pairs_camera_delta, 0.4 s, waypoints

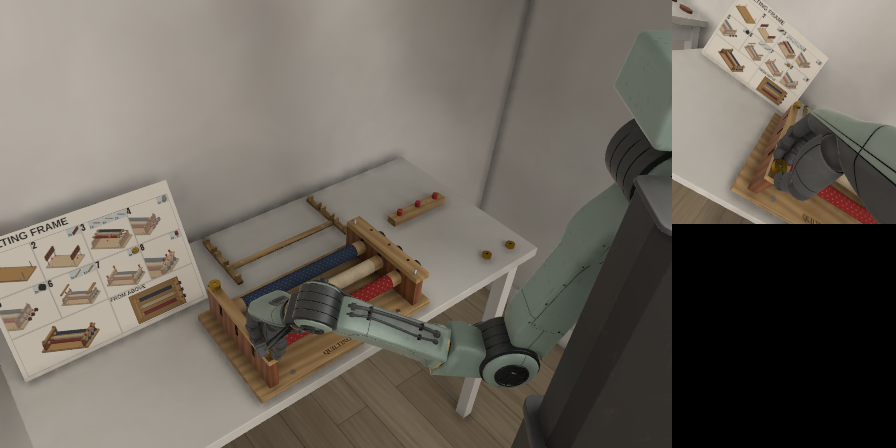R -132 243 1156, -7 75 66, -58 -57 59, 18, tips 14 37 148, 32 73 150, 8 76 150, -13 51 68. Base. Camera 1871, 4 -77 -63

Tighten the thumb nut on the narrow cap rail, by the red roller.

position x=+2 y=-1 z=+2 rotation rx=+0.0 ry=+0.1 rz=-0.5 grip=+17 thumb thumb_x=+4 thumb_y=-10 thumb_z=+0 index index_x=-1 index_y=+11 index_z=-1 middle middle_x=+0 middle_y=+9 middle_z=+0 ring ring_x=+0 ring_y=-1 ring_z=+6 | base forward=+0 left=+0 turn_left=+0.0
